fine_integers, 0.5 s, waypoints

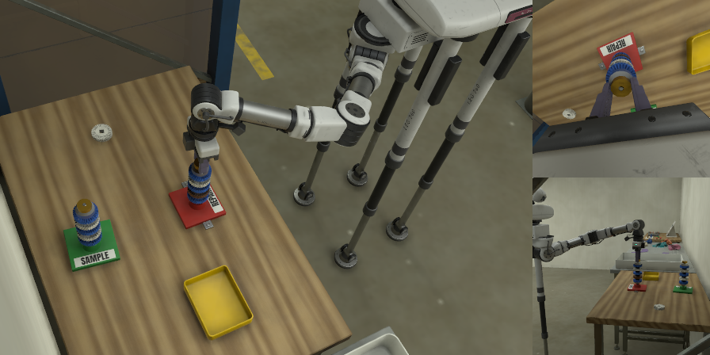R 826 118 198, 0 0 -100, 16 99 0, 32. Camera 1291 928 1457, -38 -45 -81, -86 49 14
82590,11814,19848,2597,31290,22,3193

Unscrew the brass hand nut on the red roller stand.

82583,11811,19850,-11364,29279,35,2493
